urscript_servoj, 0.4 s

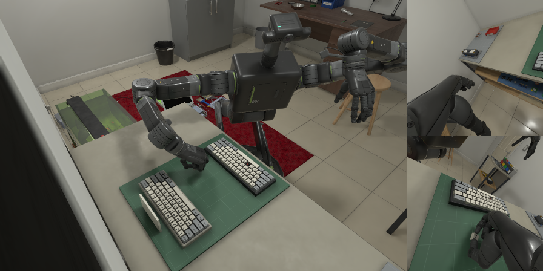R joints 130 78 -112 97 131 -81 -76, 455 -357 25, 0 0 -100, -2 100 0, 4, tips 17 33 106, 18 60 108, 6 43 70, -10 40 62, -21 39 56. L joints 146 47 -83 117 95 -98 69, 458 172 243, 0 0 -100, -100 0 0, 96, tips 15 12 123, 21 -106 124, 4 -106 125, -13 -107 122, -28 -104 102. Torso joints 119. Base. Camera 1112 -401 754, -75 9 -65, 13 99 -2
servoj([2.2768, 1.3697, -1.9538, 1.6877, 2.2854, -1.4183, -1.3300]) # right
rq_move(244) # right
set_thumb([0.017, 0.033, 0.106]) # right
set_index([0.018, 0.060, 0.108]) # right
set_middle([0.006, 0.043, 0.070]) # right
set_ring([-0.010, 0.040, 0.062]) # right
set_little([-0.021, 0.039, 0.056]) # right
servoj([2.5399, 0.8255, -1.4411, 2.0334, 1.6603, -1.7066, 1.2118]) # left
rq_move(0) # left
set_thumb([0.015, 0.012, 0.123]) # left
set_index([0.021, -0.106, 0.124]) # left
set_middle([0.004, -0.106, 0.125]) # left
set_ring([-0.013, -0.107, 0.122]) # left
set_little([-0.028, -0.104, 0.102]) # left
set_torso([0.119])
set_base([0.000, 0.000, 0.0000])

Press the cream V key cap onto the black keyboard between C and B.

servoj([2.3499, 1.4871, -1.9041, 2.0483, 1.9156, -1.0861, -0.3868]) # right
rq_move(252) # right
set_thumb([0.017, 0.035, 0.105]) # right
set_index([0.018, 0.058, 0.107]) # right
set_middle([0.006, 0.043, 0.069]) # right
set_ring([-0.010, 0.041, 0.061]) # right
set_little([-0.021, 0.040, 0.055]) # right
